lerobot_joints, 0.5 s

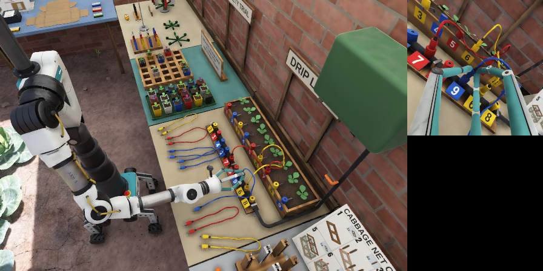R joints 13 32 -28 74 -17 4 133, 747 -283 92, 93 30 -23, 34 -93 15, 7, tips 0 -14 198, 5 6 197, -4 7 197. Torso joints 426. Base. Camera 469 -840 1156, 10 61 -79, 98 -18 -1
{"j1.pos": 13.5, "j2.pos": 32.1, "j3.pos": -28.3, "j4.pos": 73.6, "j5.pos": -16.8, "j6.pos": 4.3, "j7.pos": 132.5, "grip.pos": 4, "thumb_x.pos": 0.0, "thumb_y.pos": -14.5, "thumb_z.pos": 198.3, "index_x.pos": 5.0, "index_y.pos": 5.7, "index_z.pos": 197.2, "middle_x.pos": -4.4, "middle_y.pos": 6.8, "middle_z.pos": 196.9, "t1.pos": 425.9, "forward.pos": 0.0, "left.pos": 0.0, "turn_left.pos": 0.0}

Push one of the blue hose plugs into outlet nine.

{"j1.pos": 13.9, "j2.pos": 29.5, "j3.pos": -26.9, "j4.pos": 67.5, "j5.pos": -16.2, "j6.pos": 8.8, "j7.pos": 129.4, "grip.pos": 15, "thumb_x.pos": 0.0, "thumb_y.pos": 11.3, "thumb_z.pos": 187.7, "index_x.pos": -21.8, "index_y.pos": -13.1, "index_z.pos": 181.2, "middle_x.pos": 19.4, "middle_y.pos": -12.1, "middle_z.pos": 183.1, "t1.pos": 425.4, "forward.pos": 0.0, "left.pos": 0.1, "turn_left.pos": 0.0}
